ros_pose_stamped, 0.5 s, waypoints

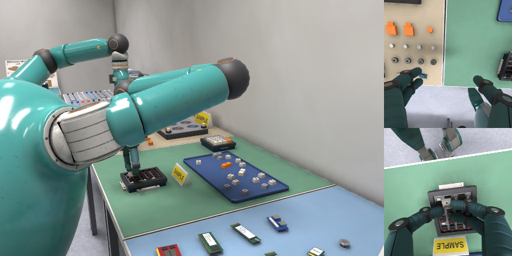R 310 -64 44, 0 -1 -100, 48 88 -1, 8, tips 0 -15 129, 12 12 131, -12 10 129. L 473 186 171, 0 0 -100, -41 -91 0, 97, tips 0 58 145, 12 -57 146, -12 -57 147. Base. Camera -238 -799 417, 71 65 -26, 67 -74 -3
right_pose: {position: {x: 0.3100, y: -0.0636, z: 0.0444}, orientation: {x: 0.249, y: 0.968, z: -0.004, w: 0.002}}
right_gripper: {position: 0.0084}
right_thumb: {thumb_x: 0.0000, thumb_y: -0.0147, thumb_z: 0.1295}
right_index: {index_x: 0.0115, index_y: 0.0118, index_z: 0.1312}
right_middle: {middle_x: -0.0115, middle_y: 0.0097, middle_z: 0.1292}
left_pose: {position: {x: 0.4730, y: 0.1858, z: 0.1709}, orientation: {x: 0.978, y: -0.210, z: 0.002, w: 0.001}}
left_gripper: {position: 0.0975}
left_thumb: {thumb_x: 0.0000, thumb_y: 0.0576, thumb_z: 0.1452}
left_index: {index_x: 0.0115, index_y: -0.0574, index_z: 0.1463}
left_middle: {middle_x: -0.0115, middle_y: -0.0566, middle_z: 0.1468}
base: {forward: 0.0000, left: 0.0000, turn_left: 0.000}

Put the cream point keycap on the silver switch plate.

right_pose: {position: {x: 0.3098, y: -0.0616, z: 0.0425}, orientation: {x: 0.250, y: 0.968, z: -0.004, w: 0.000}}
right_gripper: {position: 0.0000}
right_thumb: {thumb_x: 0.0000, thumb_y: -0.0119, thumb_z: 0.1279}
right_index: {index_x: 0.0115, index_y: 0.0069, index_z: 0.1289}
right_middle: {middle_x: -0.0115, middle_y: 0.0095, middle_z: 0.1291}
left_pose: {position: {x: 0.4731, y: 0.1858, z: 0.1714}, orientation: {x: 0.978, y: -0.210, z: 0.003, w: 0.001}}
left_gripper: {position: 0.0978}
left_thumb: {thumb_x: 0.0000, thumb_y: 0.0584, thumb_z: 0.1460}
left_index: {index_x: 0.0115, index_y: -0.0574, index_z: 0.1462}
left_middle: {middle_x: -0.0115, middle_y: -0.0574, middle_z: 0.1470}
base: {forward: 0.0001, left: 0.0000, turn_left: 0.000}
